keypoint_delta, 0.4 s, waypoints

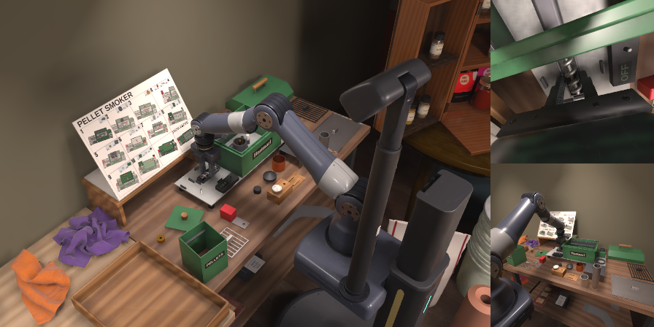R -161 1217 1328, 0 100 0, 79 0 -62, 33. Base. Camera 1278, -1 66 75, 100 1 0

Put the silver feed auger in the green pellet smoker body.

R503472499495500501504500498
